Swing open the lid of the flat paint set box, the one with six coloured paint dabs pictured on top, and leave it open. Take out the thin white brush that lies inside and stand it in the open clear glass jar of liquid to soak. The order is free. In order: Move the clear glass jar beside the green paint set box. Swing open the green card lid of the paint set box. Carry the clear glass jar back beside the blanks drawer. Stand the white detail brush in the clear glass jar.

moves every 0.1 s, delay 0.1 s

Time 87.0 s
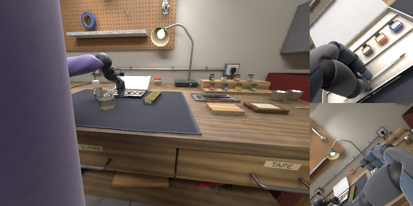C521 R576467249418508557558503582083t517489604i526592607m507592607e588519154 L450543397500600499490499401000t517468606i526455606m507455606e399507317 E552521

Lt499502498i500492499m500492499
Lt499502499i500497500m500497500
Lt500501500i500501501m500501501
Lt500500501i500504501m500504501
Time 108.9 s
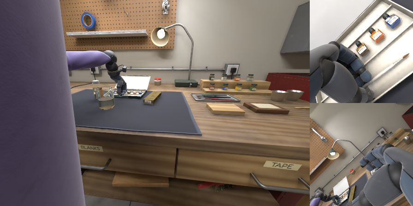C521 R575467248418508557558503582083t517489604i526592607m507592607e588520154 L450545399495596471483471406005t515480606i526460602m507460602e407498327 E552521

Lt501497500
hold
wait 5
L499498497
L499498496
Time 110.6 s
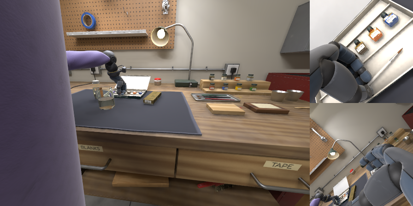C521 R576467248418508557558503582083t517489604i526592607m507592607e588520154 L450545398495596471483471406002t516478606i526460601m507460601e406497326 E552521

Lt500497500i500498501m500499500
hold
Lm500498501
Lt501497500i500497501
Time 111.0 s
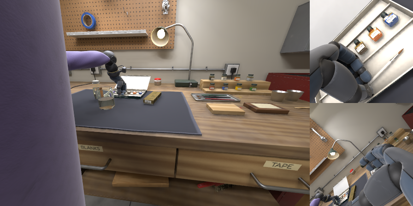C521 R576467248418508557558503582083t517489604i526592607m507592607e588520154 L450545398495596471483471406001t516477606i526460601m507460601e406498326 E552521

Lm500498501
hold
Lm500499501
Lt502499500i500499501m500500501
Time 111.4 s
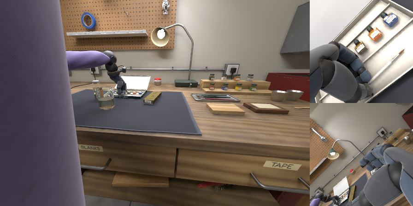C521 R576467248418508557558503582083t517489604i526592607m507592607e588520154 L450545398495596471483471406001t516476606i526459601m507459601e406498326 E552521

Lm500501500
hold
hold
L499499498
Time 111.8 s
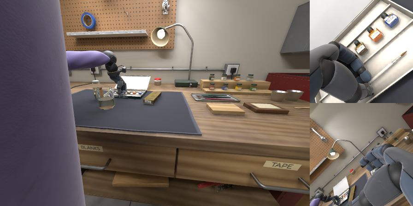C521 R576467249418508557558503582083t517489604i526592607m507592607e588520154 L450545398495596471483471406001t517476606i526460601m507460601e406498326 E552521

hold
Lt501500500i500500501
L499498498t501501500
Lt500502500
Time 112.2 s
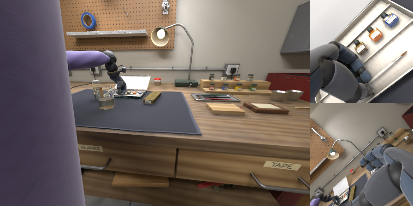C521 R576467248418508557558503582083t517489604i526592607m507592607e588520154 L450545398495596471483471406000t518476606i526460602m507460602e406497326 E552521

L500497499t500503500i500499500
L500496499t500501500
L499496498t500499500
L499495498
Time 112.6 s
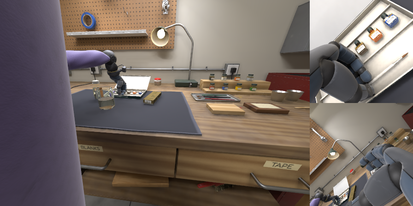C521 R576467248418508557558503582083t517489604i526592607m507592607e588520154 L450545398495596471483471406002t518478606i526460601m507460601e406497326 E552521

L499495498t500498500
hold
hold
L500498499
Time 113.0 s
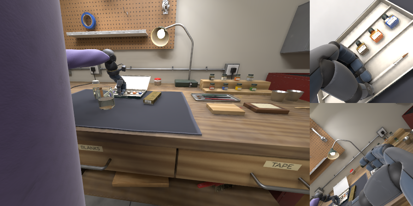C521 R575467248418508557558503582083t517489604i526592607m507592607e588520154 L450544398495596471483471406001t518476606i526460601m507460601e406497326 E552521

hold
hold
L500500498498500500500
L501501497497500500500
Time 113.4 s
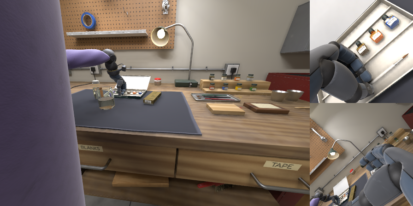C521 R575467248418508557558503582083t517489604i526592607m507592607e588519154 L450544398495596471483470406000t518476606i526460601m507460601e406497326 E552521

L501502498
L500502498
L499501498
L500500498
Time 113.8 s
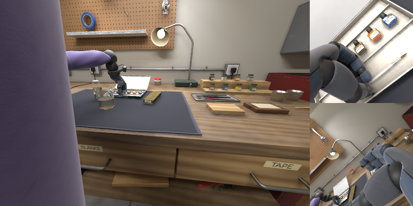C521 R575467248418508557558503582083t517489604i526592607m507592607e588520154 L450545398495595469483468407000t518476606i526460601m507460601e407498327 E552521

L500500498
Lt500501500
Lt500502500i500499501
hold
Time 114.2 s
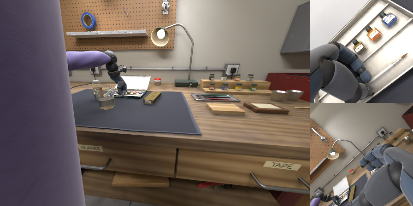C521 R576467248418508557558503582083t517489604i526592607m507592607e588520154 L451545398495595469483468407000t518476606i526460601m507460601e407498327 E552521

Lt500498500
Lt500498500i500498501
hold
Lt500498500
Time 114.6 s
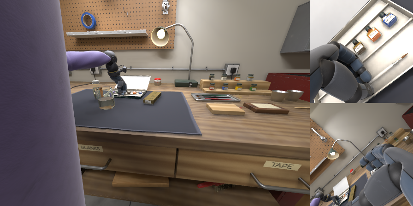C521 R576467248418508557558503582083t517489604i526592607m507592607e588520154 L451545398495595469483468407000t518476606i526460601m507460601e407498327 E552521

hold
hold
Lt499497500
hold
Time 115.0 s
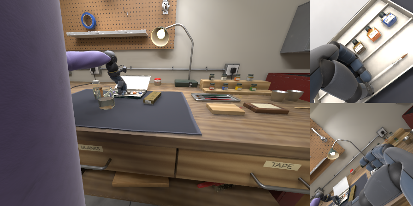C521 R576467248418508557558503582083t517489604i526592607m507592607e588520154 L451545398495595469483468407000t518476606i526460601m507460601e407498327 E552521

hold
Lt500495499i500499500
Lt500495499
hold
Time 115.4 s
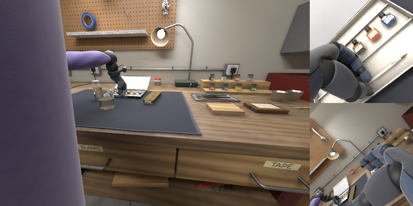C521 R576467248418508557558503582083t517489604i526592607m507592607e588520154 L451545398495595469483468407000t517475607i526460601m507460601e407498327 E552521

Lt500495499i500500501m500501500
Lt500495499
L499498499
L499496499t500495499
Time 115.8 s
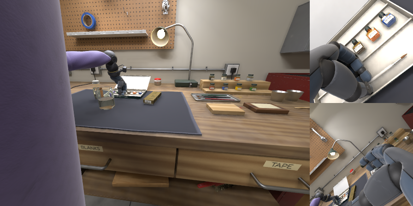C521 R576467248418508557558503582083t517489604i526592607m507592607e588520154 L451545398495595469483468407000t517474606i526460602m507460602e407498327 E552521

L499492499m500501499
L499488499i500499500
L499491498
hold
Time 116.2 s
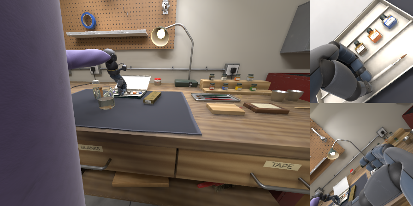C521 R575467248418508557558503582083t517489604i526592607m507592607e588519154 L450542398495595469483468407000t517472606i526459602m507459602e407497327 E552521

Lt500498500
Lt500499499
hold
hold
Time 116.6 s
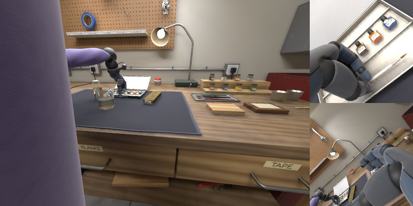C521 R575467248418508557558503582083t517489604i526592607m507592607e588520154 L450542398495595469483468407000t517472606i526459602m507459602e407497327 E552521

L500497499
Lt500499500i500501499
L499498498t500498500
Lt501498500m500502499
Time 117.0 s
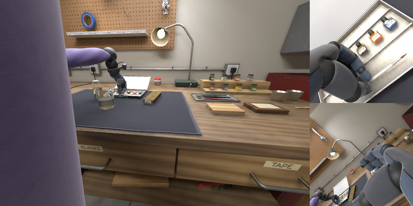C521 R576467248418508557558503582083t517489604i526592607m507592607e588520154 L451542398495595469483468407000t517471605i526460601m507460601e407497327 E552521

Lt500499500m500501500
Lt500501500
Lm500500501
hold
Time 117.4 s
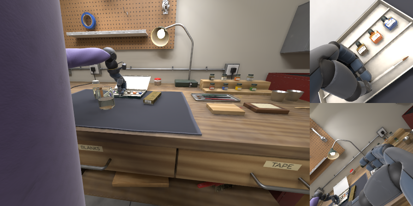C521 R576467248418508557558503582083t517489604i526592607m507592607e588520154 L450542398495595469483468407000t517471606i526460601m507460601e407496327 E552521

Li500499500
L499498498503500500500
L499497497508500499500
L500496495511499498500
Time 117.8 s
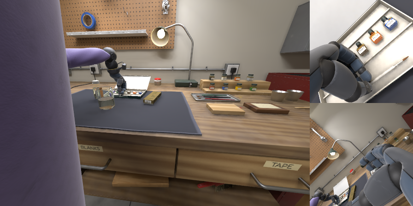C521 R576467249418508557558503582083t517489604i526592607m507592607e588520154 L450542398495596472483471406000t517471606i526460601m507460601e404495326 E552521

L501496494511499498500
L501496494511500498500
L500497494512500498500
L499497495509499498500
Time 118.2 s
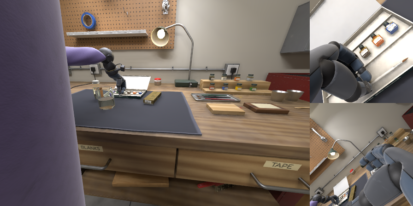C521 R576467248418508557558503582083t517489604i526592607m507592607e588520154 L451541397498600491484491402000t517471606i526460601m507460601e397497320 E552521

hold
L500498498501500500500t500499500
hold
hold
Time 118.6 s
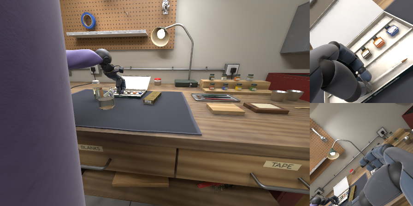C521 R576467249418508557558503582083t517489604i526592607m507592607e588520154 L451541396499600495484495401000t517471606i526460601m507460601e396499319 E552521

Li500494504m500494504
hold
hold
hold
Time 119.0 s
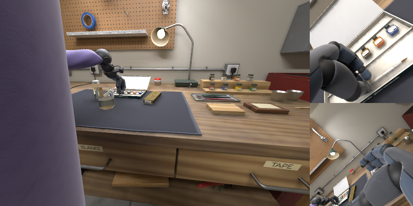C521 R576467249418508557558503582083t517489604i526592607m507592607e588520154 L450541396499600494484494401001t517471606i526454605m507454605e396499319 E552521

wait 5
L500501499
L500504500e501496502
L499504500
L499503499
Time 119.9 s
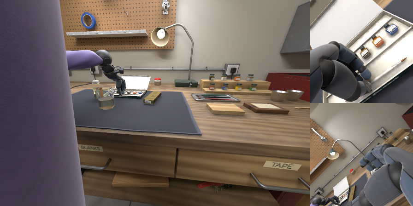C521 R576467249418508557558503582083t517489604i526592607m507592607e588519154 L451542397499600494484494401001t517471606i526454605m507454605e397498319 E552521

L499503498
L500502498
hold
hold
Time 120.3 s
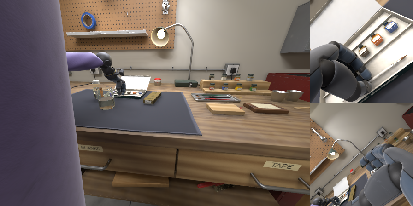C521 R576468248418508557558503582083t517489604i526592607m507592607e588520154 L451544397499600495484494401001t517471606i526454605m507454605e397499319 E552521

L499500499t500501500
hold
Lt500501500
hold
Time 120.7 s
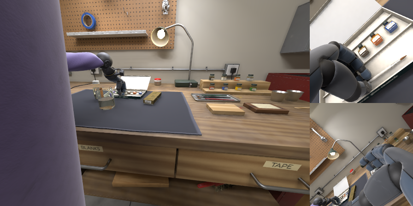C521 R576468249418508557558503582083t517489604i526592607m507592607e588520154 L451544397499600494484494401001t517471605i526454605m507454605e397499319 E552521

Lt501501501i500499501
L499501498m500499501
L499502498i500498501
L499504498m500498501
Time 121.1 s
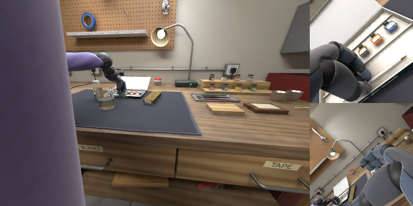C521 R576468248418508557558503582083t517489604i526592607m507592607e588520154 L451544397499600495484495401001t517471606i526454606m507454606e397499319 E552521

L499505498t501501500
Lm500498500
Lt501502499i500498500
hold
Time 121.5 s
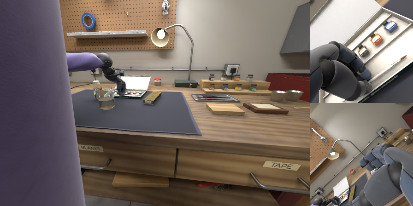C521 R576468249418508557558503582083t517489604i526592607m507592607e588520154 L451544397499600495484495401002t517471606i526454605m507454605e397499320 E552521

Lt501502500
hold
L499502498
L499500498
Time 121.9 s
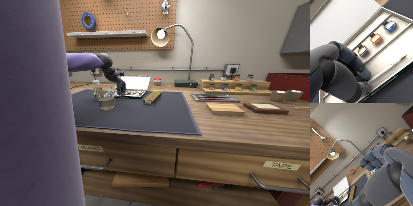C521 R576468249418508557558503582083t517489604i526592607m507592607e588520154 L451544397499600495484495401002t517471605i526454605m507454605e397499320 E552521

L499499498
L499497498t501499501i500500501m500501501
L499496498
L499494498t500499501i500502501m500502501
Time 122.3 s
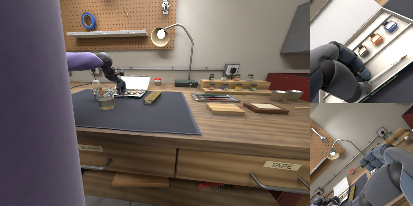C521 R576468249418508557558503582083t517489604i526592607m507592607e588520154 L451544397499600494484494401002t518471606i526453606m507453606e397499319 E552521

L500491498i500501500m500501500
L500490499
Li500499499m500499499
L499496499
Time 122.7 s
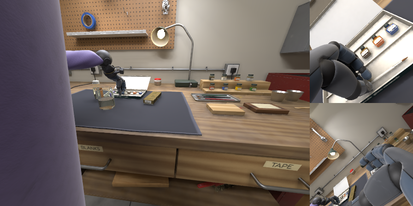C521 R576467248418508557558503582083t517489604i526592607m507592607e588520154 L451541397499600495484494401001t518471606i526454606m507454606e397498319 E552521

Lt500501499
hold
L500499498499500500500
L501500500494501501500
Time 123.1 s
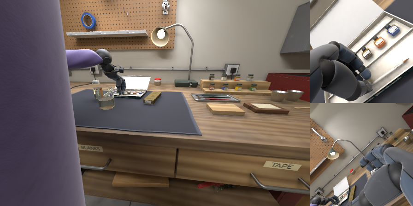C521 R576468248418508557558503582083t517489604i526592607m507592607e588520154 L451541397499600494484494401002t518471605i526454605m507454605e397498320 E552521

L500500502488501502500t500499500
L498498503487500502500
L496498502489500502500
L497499501490501502500
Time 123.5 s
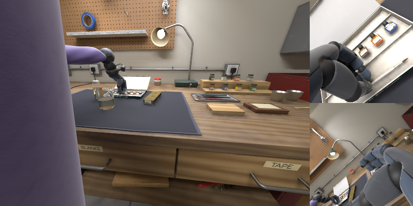C521 R576468249418508557558503582083t517489604i526592607m507592607e588520154 L450542398496598478484478404001t518471605i526453605m507453605e402491325 E552521

L500500499493501501500t500501500
hold
L499498498
L499498498500500500500
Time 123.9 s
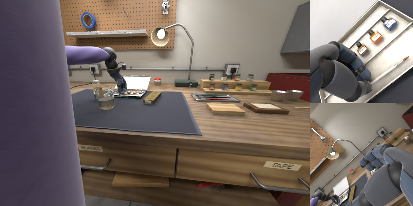C521 R576468248418508557558503582083t517489604i526592607m507592607e588520154 L450542398495595470483470406002t518471605i526453605m507453605e405493327 E552521

Lt500499500
Lt500502500i500502499m500502499
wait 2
Lt500503500i500502499m500502499
hold
Lt500503500i500502499m500502499
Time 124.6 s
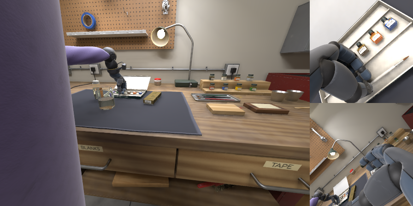C521 R576468248418508557558503582083t517489604i526592607m507592607e588520154 L450542398495595470483470406003t518475605i526456604m507456604e405493327 E552521

Lm500502499
hold
Li500501499
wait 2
L499501498
L499504498
L500505499
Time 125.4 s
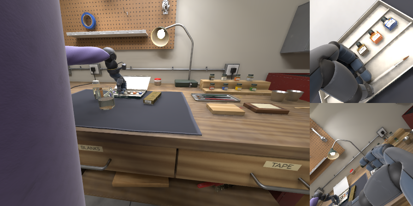C521 R576468248418508557558503582083t517489604i526592607m507592607e588520154 L450543398495595470483470406003t517476605i526458603m507458603e405494327 E552521

L500503499
L499501498
L499500498
hold
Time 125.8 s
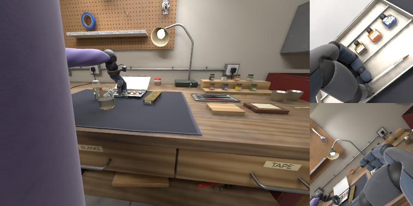C521 R575468248418508557558503582083t517489604i526592607m507592607e588520154 L450545398495595470483470406003t517476605i526458603m507458603e406494327 E552521

hold
hold
Lt499499500
hold
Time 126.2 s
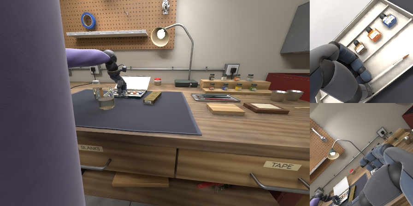C521 R576468248418508557558503582083t517489604i526592607m507592607e588520154 L451545398495595470483470406003t517476605i526458603m507458603e406495327 E552521

hold
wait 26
L498498498504500500500
L499497497506500499500
L500497497504500499500
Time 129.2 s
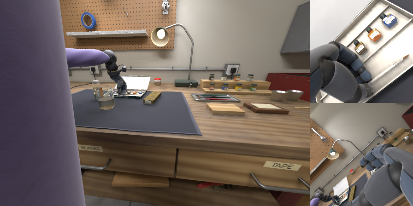C521 R576468249418508557558503582083t517489604i526592607m507592607e588520154 L450545398495596474483473405002t517475605i526458603m507458603e403492326 E552521

hold
hold
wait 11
L500497498
L500496498
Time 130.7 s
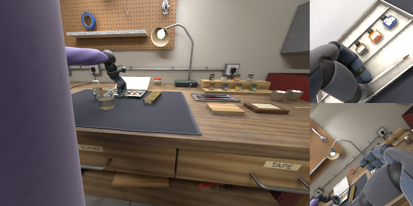C521 R576468248418508557558503582083t517489604i526592607m507592607e588520154 L450544398496597476483475405002t517475605i526458603m507458603e403492326 E552521

L499496498
L499496498
hold
hold
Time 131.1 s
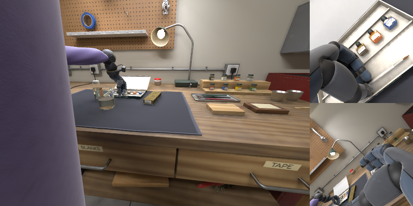C521 R576468248418508557558503582083t517489604i526592607m507592607e588520154 L450544398496597475483475405002t517475605i526458603m507458603e403492326 E552521

hold
L499499498
L499501498
L499501498
hold
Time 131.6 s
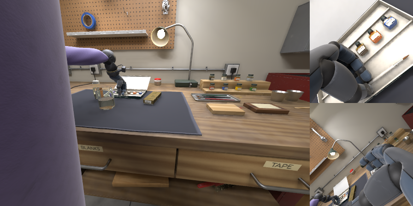C521 R576468249418508557558503582083t517489604i526592607m507592607e588520154 L450544398496597476483475405002t517475605i526458603m507458603e403492326 E552521

L499499498
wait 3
Lt500499501
hold
hold
Lt501499500
Lt501498500
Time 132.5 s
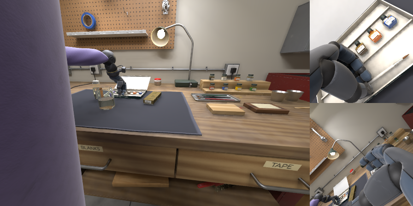C521 R576468248418508557558503582083t517489604i526592607m507592607e588520154 L450545398496597476483475405001t517475606i526458603m507458603e403492326 E552521

Lt501498500
Lt500498500
Lt500497500
hold
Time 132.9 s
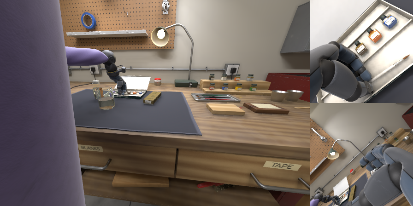C521 R576468248418508557558503582083t517489604i526592607m507592607e588520154 L450545398496597476483475405000t517472606i526458603m507458603e403492326 E552521

Lt501497500
Lt500495499
Lt500495499
Lt500495498m500501499
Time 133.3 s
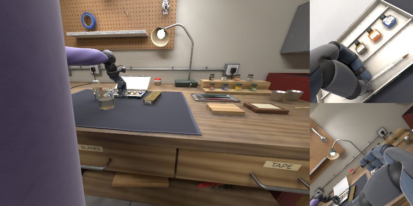C521 R576468248418508557558503582083t517489604i526592607m507592607e588520154 L450545398496597476483475405000t518470606i526458603m507458603e403492326 E552521

Lt500495498i500501499m500502499
Lt500495498
Lt500501499
Li500501500
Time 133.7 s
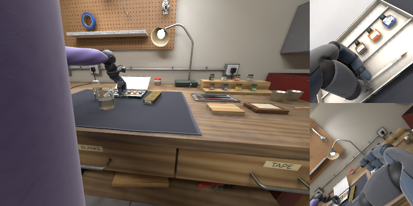C521 R576468249418508557558503582083t517489604i526592607m507592607e588520154 L450544398496597476483475405000t517469605i526458602m507458602e403492326 E552521

Lt500502500
Lt500504500m500501500
Lt501505501
Li500499501m500500501
